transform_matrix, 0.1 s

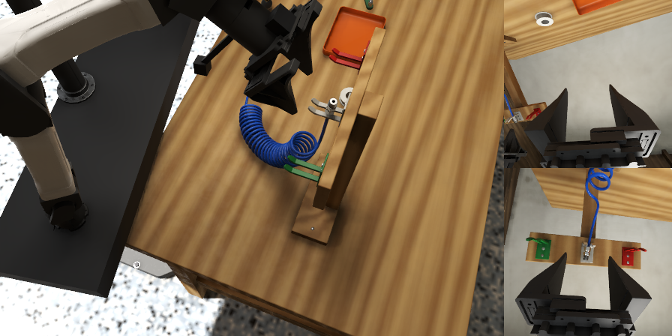R 468 -125 358, 81 -13 -58, 16 99 0, 75. L 446 286 223, 94 -25 -25, 29 95 14, 75. Camera 487 -532 890, -10 44 -89, 98 19 -2
right matrix: -0.571 0.158 0.806 0.468 0.093 0.987 -0.128 -0.125 -0.816 0.002 -0.578 0.358; gripper: 0.075
left matrix: -0.207 0.287 0.935 0.446 0.206 0.947 -0.245 0.286 -0.957 0.142 -0.255 0.223; gripper: 0.075

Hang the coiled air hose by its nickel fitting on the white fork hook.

right matrix: -0.571 0.156 0.806 0.429 0.093 0.988 -0.125 -0.115 -0.815 0.003 -0.579 0.365
